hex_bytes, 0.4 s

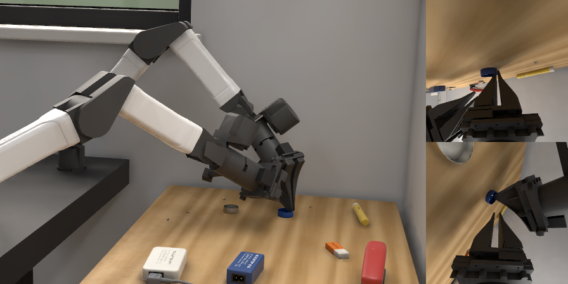R 147 419 1458, 78 51 37, 34 -83 44, 10. L 184 456 1503, 50 67 -55, 77 -5 63, 3. Camera 1272, 1 20 98, 100 -3 0

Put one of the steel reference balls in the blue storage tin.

73E8056F87E27F17ECDF8800800800800800800FA0
